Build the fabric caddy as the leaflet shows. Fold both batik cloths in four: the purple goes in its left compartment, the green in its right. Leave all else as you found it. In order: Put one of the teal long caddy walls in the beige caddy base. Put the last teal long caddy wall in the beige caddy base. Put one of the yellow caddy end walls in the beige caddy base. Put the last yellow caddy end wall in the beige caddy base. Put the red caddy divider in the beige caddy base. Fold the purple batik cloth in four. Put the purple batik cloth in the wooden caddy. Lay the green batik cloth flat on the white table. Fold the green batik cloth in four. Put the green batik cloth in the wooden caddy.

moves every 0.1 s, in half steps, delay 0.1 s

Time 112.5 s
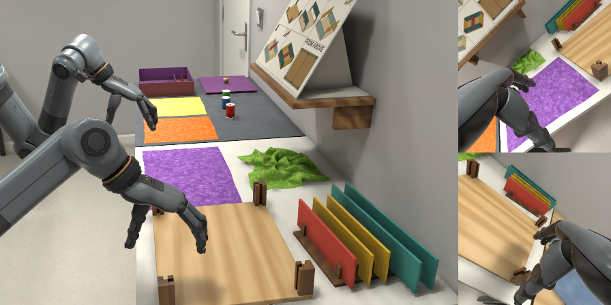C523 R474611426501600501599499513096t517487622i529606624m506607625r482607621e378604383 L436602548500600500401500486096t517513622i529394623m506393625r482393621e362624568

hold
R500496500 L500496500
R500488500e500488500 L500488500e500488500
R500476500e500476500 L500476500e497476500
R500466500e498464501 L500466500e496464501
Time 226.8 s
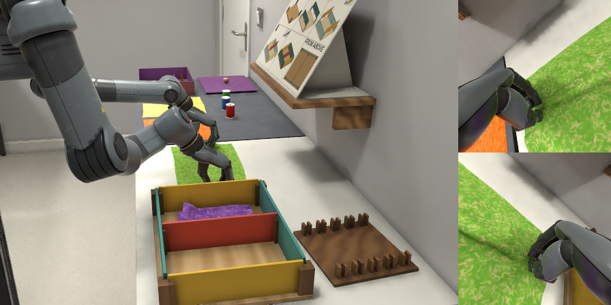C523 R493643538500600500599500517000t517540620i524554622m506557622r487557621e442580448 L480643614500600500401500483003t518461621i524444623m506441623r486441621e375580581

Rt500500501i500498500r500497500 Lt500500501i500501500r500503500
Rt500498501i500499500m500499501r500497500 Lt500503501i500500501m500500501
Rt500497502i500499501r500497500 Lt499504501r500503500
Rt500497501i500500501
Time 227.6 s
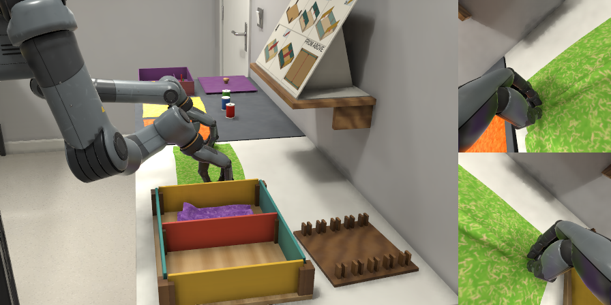C523 R493643538501600500599499517000t517538622i524553623m506555623r487551621e442580448 L480643614501600500401501483000t517461622i524446623m506443623r487447621e375580581

R499504498 L498502501m500501500
R499502498t501505499 L498500501i500503500
Rm500498500 Lt500495499i500503499m500502500r500501500
Lr500501500
Ri500496499r500499500 Li500504499
Rm500498499 Lm500503499r500501500
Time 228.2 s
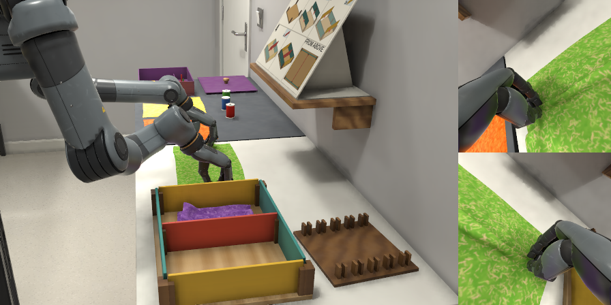C523 R493643538500600500599500517000t517538622i524553624m506554624r487550621e442580448 L480642614500600500401500483000t517460622i524445624m506444624r487448621e374580581

Rt501505499 Lt500495498r500501500
R499500498t501506498r500499500 L498498501r500502500
R499484498m500498499 L498482501t501494498i500505498
R502466499i500495498 L500466500
R502458499 L500458500
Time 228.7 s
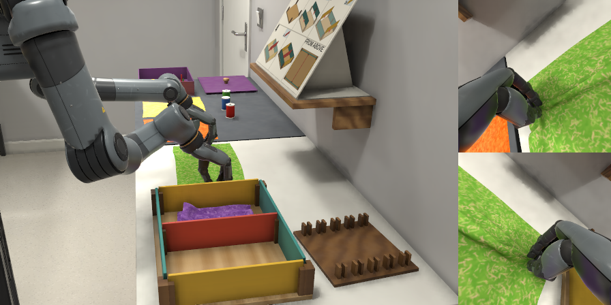C523 R493640538500600500599500517000t517539622i524553624m506553624r487549621e442580447 L480640614500600500401500483000t517460622i524446624m506446623r487450621e374580581

R499462498 L500462500
R499478498 L500476500
R500492500
hold
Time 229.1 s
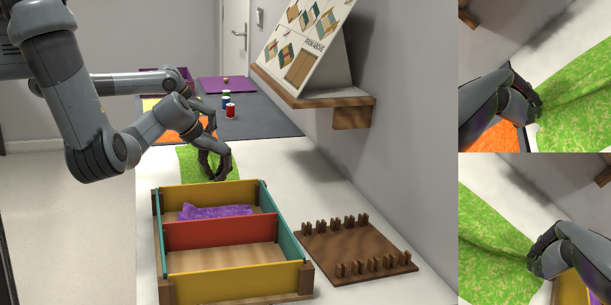C523 R493634537500600500599500517000t517539622i524553624m506553624r487549621e442580446 L480634614500600500401500483000t517460622i524446624m506447623r487450621e373579582

hold
hold
R490476498 L489476499
R479452496 L478452498
